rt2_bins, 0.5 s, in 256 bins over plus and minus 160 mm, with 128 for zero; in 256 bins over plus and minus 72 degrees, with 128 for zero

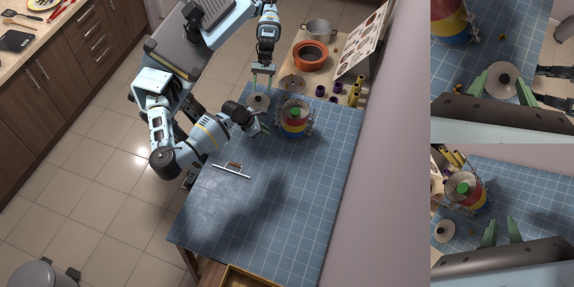R 506 -190 205, 50 35 -79, 57 -82 0, 22. L 372 123 97, 10 -56 -82, -99 -16 0, 59. Base. Camera 764 -1016 1376, -30 49 -82, 91 41 -9

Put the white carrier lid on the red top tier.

0 128 128 128 128 128 128 204 118 128 107 128 129 127 118 128 128 128
